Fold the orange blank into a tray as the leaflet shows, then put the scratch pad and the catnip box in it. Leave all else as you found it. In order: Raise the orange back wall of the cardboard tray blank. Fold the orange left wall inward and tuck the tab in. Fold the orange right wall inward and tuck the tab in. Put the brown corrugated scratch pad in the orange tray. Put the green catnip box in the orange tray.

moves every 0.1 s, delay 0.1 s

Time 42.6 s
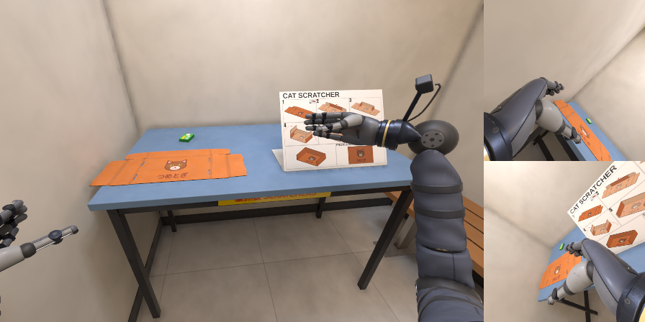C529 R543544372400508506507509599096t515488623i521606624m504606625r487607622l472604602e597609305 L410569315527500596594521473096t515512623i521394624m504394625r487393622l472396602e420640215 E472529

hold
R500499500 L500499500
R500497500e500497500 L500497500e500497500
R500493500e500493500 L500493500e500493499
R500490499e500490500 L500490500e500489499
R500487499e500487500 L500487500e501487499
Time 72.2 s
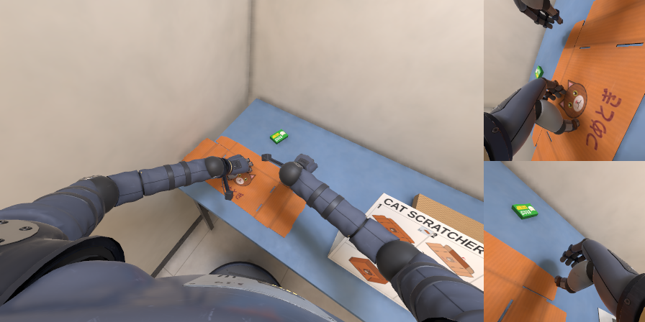C557 R553677349514599508558485580032t515523625i521570626m504570625r488571622l472573609e583621262 L494690354488595527409500459064t522488625i522408626m504410625r488409622l473407608e414612295 E512557

R499501501499499501500 L500506499500500498500t498500501
R499501503497496503500 L501512497501500497500t497502500
R500500506495492505500 L500516497501500497500t497503500
R499500510492489507500 L497516498t499502499
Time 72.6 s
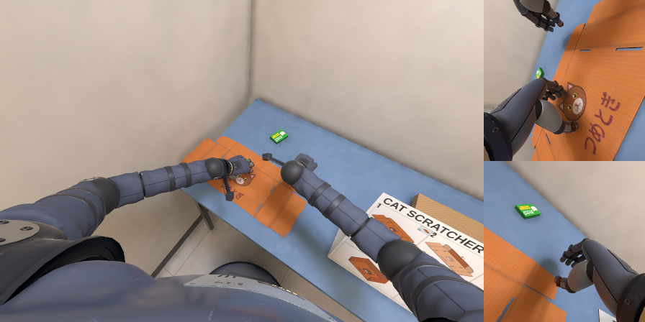C557 R553677350510599506555489583032t515523625i521570626m504570625r488571622l472573609e583621263 L496690353491596528409503459068t516492625i521409626m504410625r488409622l473407608e414613296 E512557

R497501514491487508500 L494515500500500498500t501502500
R495501516490486508500 Lt503502500
R494502516489486507500 Lt504502500
R493502516489486506500 Lt504503500
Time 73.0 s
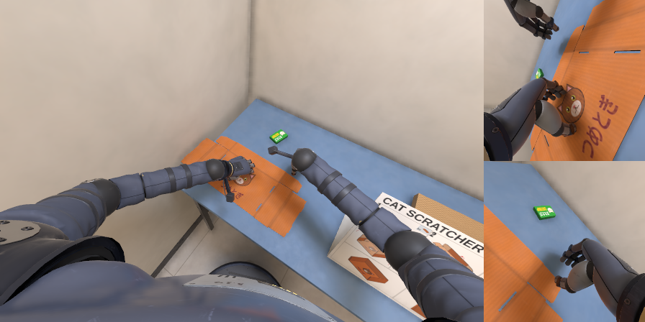C557 R551677354499600493538507592032t515523625i521570626m504570625r488571622l472573609e586617267 L496691353491596528409504459070t513494624i521409626m504410625r488409622l473407608e414614295 E512557

R491501516489486505500 Lt505503500
R489501516489486504500 Lt505504501
R488504517489485503500 Lt506505501
R486510518489485502500
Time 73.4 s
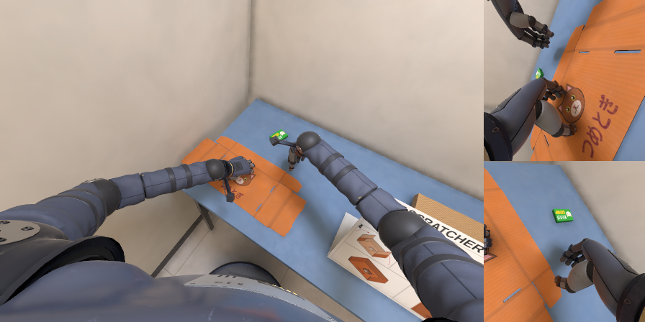C557 R547677359496597476517524595032t515523625i521570626m504570625r488571622l472573609e583612276 L496691353491596528409504459070t513494624i521409626m504410625r488409622l473407608e414614295 E512557

R484515517491486501500 L492515501t506505501
R484520515493488500500 L492517501t506506500
R487523511495491499500 L492518501t506506500
R493522506 L491520500t507506500
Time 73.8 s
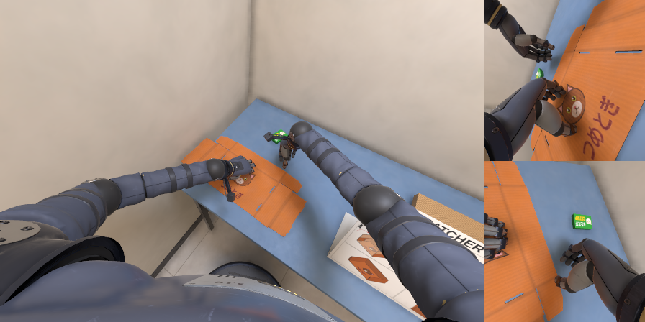C557 R541683365500593463498537593032t515523625i521570626m504570625r488571622l472573609e570606288 L497691354491596528409504459072t514496624i521409626m504410625r488409622l473407608e414614295 E512557

R498519502 L491522500
R499514500 L490524500
R497509499 L489524500t508504500
R495506498 Lt509503500
